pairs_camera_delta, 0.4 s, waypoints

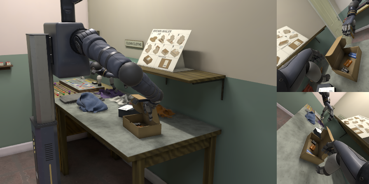R 55 127 1532, 5 83 55, -25 -53 81, 57, tips 15 11 124, 21 82 125, 4 82 126, -12 82 122, -28 85 109. L -114 -23 1816, 42 90 10, -86 36 36, 57, tips 15 -11 124, 21 -82 125, 4 -83 125, -13 -83 121, -27 -85 109. Base. Camera 651, 0 -97 -24

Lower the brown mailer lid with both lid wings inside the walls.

R: position x=+18 y=-82 z=+7 rotation rx=+2.3 ry=+7.4 rz=+10.1 grip=-1 thumb thumb_x=+1 thumb_y=-1 thumb_z=+0 index index_x=+0 index_y=-1 index_z=+0 middle middle_x=+0 middle_y=+0 middle_z=+0 ring ring_x=+0 ring_y=+0 ring_z=+0 | L: position x=+0 y=+0 z=+0 thumb thumb_x=+0 thumb_y=+0 thumb_z=+0 index index_x=+1 index_y=+0 index_z=+0 middle middle_x=+0 middle_y=-1 middle_z=+0 ring ring_x=+0 ring_y=+0 ring_z=+0 little little_x=+0 little_y=+0 little_z=+0 | base forward=+0 left=+0 turn_left=+0.0
